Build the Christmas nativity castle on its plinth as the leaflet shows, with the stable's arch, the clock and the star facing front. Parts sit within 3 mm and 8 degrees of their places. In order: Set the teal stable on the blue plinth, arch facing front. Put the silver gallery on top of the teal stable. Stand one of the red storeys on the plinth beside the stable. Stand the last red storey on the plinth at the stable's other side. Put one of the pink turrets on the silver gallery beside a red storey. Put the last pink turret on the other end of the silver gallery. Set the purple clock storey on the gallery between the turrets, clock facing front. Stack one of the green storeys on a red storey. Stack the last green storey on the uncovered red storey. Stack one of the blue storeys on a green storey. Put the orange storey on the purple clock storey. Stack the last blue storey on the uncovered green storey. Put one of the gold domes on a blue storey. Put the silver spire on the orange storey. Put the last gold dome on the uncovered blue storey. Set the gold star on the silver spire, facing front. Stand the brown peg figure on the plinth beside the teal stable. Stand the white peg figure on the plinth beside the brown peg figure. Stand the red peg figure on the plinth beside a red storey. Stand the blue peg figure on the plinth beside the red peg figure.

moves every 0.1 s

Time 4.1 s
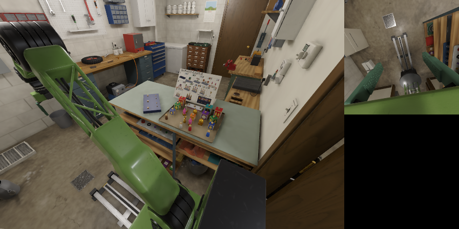C538 R308623417500600500551500586104e398517356 E441539

hold
B500500497
B498500490
B497500480
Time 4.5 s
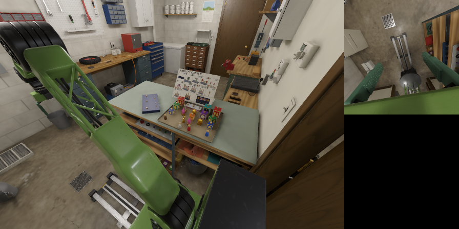C538 R308623417500600500551500586104e397517356 E441539

B495500470
B494500460
B492500451
B491499443
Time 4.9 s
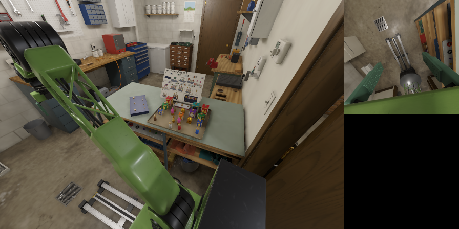C538 R309623417500600500551500586104e396517354 E441539

B490498436
B488498431
B487497426
B487496423
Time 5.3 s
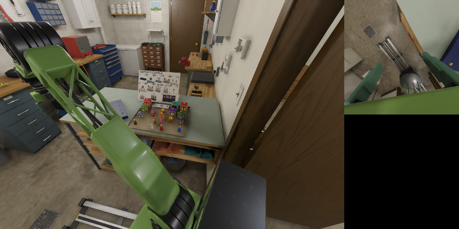C538 R308623417500600500551500586104e395517353 E441539

B487496420
B488495419
B488494420
B488493422
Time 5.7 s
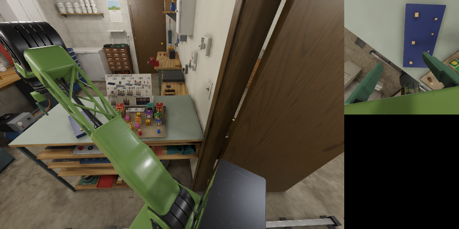C538 R308623417500600500551500586104e395517353 E441539

B489493425
B490493429
B492493434
B493493441
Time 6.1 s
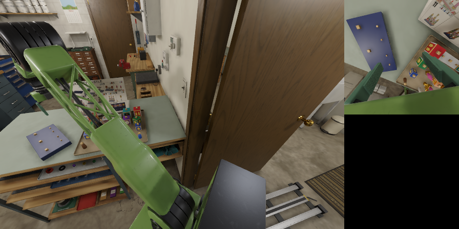C538 R308623417500600500551500586104e395517354 E441539

B494494449
B496495458
B497496467
B498498476
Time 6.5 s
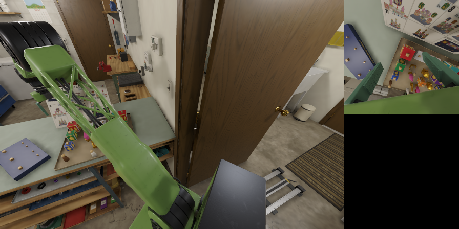C539 R308623416500600500551500586104e397517355 E441539

B499499486
hold
hold
hold
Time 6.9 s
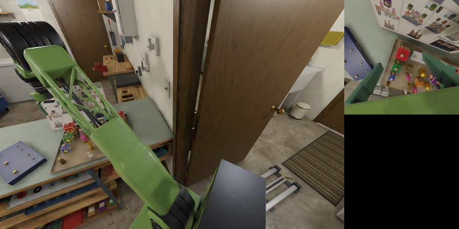C538 R308623417500600500551500586104e398517357 E441539

hold
hold
E505500
E525499
E557499
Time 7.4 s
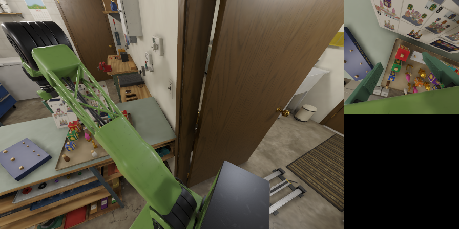C538 R319623426500600500556500583104e404517362 E444539

E591498
E616498
E624498
E615498
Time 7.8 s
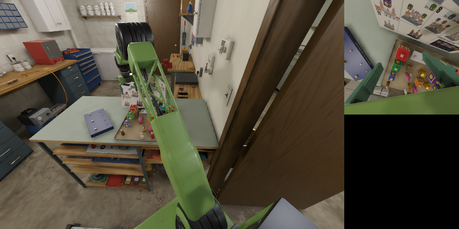C538 R429623489500600500588500548104e476517392 E471538

E590498
E554499
hold
hold
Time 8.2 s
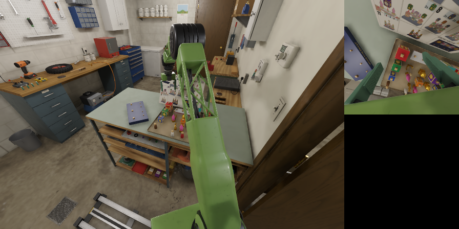C538 R494623498500600500597500526104e516517393 E485538

hold
hold
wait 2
R508501496500502500470
R518503491500505500500
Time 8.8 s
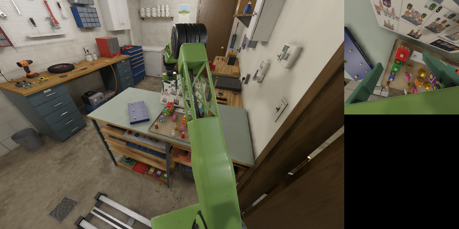C538 R496623498500600500597500525104e517517393 E486538

R530504484500509500500
R537505480500512500500
R543505478500513500500
R544507478500513500500
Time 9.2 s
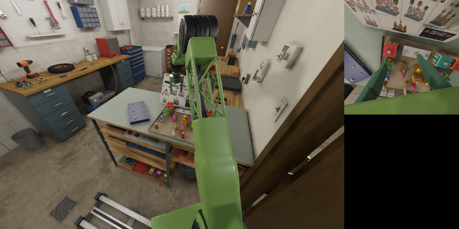C538 R512625490500600500600500508074e526510388 E486538

R544507477500513500500
R544507477500513500500
R545506477500513500500
R545507477499513500500
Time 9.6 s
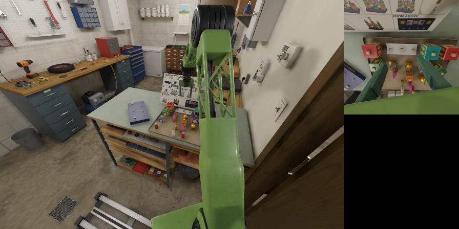C538 R531629480500600501599500488074e536504382 E486538

R544506477499513500500
R543507478500513499500
R540510479500512499500
R535514482500511500500
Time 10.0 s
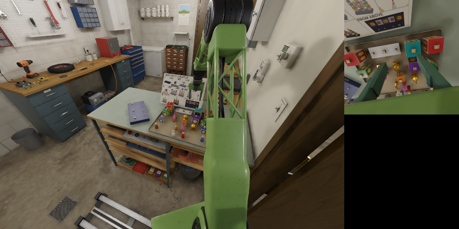C538 R550632471500600500595500470074e546501377 E486538

R521517489
R508516496499502500500
R500511500
hold
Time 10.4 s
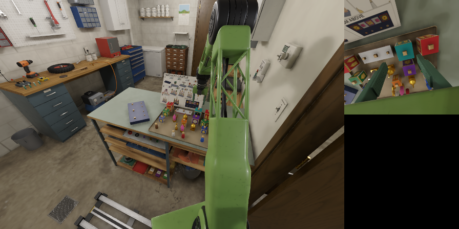C538 R555638468500600500593500464074e549502378 E486538

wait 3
R500500500
hold
hold
R504510498
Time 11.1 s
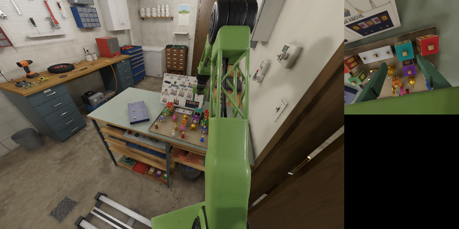C538 R555638468500600500593500464074e549502379 E486538

R507520497
R507524497501501500500
R504521497
R502512498
